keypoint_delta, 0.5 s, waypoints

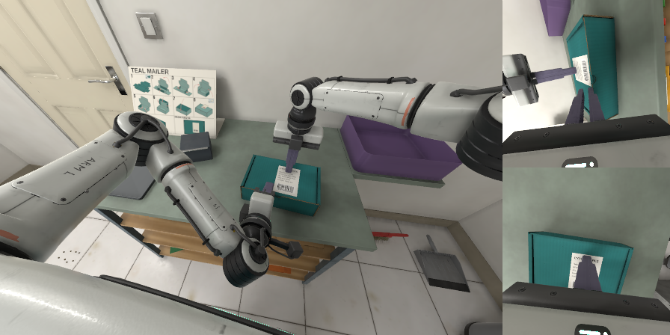R 131 425 395, 1 100 2, 96 0 -27, 0. L 54 421 304, 25 41 88, -11 91 -40, 11. Base. Head 14 47. Camera 513, 0 73 68, 100 0 0

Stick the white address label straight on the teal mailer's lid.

R485507448499500496499500496 L500503501500505496501498501 B500500500
